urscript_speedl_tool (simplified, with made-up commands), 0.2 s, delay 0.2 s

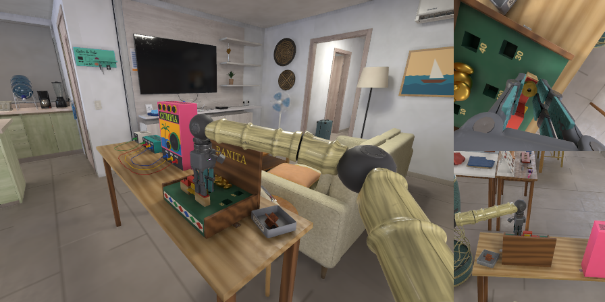R -85 363 692, 0 100 -1, -64 -1 -77, 26. Base. Camera 433, 0 30 95, 100 0 0

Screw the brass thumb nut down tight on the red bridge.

speedl(in_tool([0.000, 0.000, 0.000, 0.02, 0.01, 1.90]), a=5)
rq_move(212)
set_base([0.000, 0.000, 0.00])
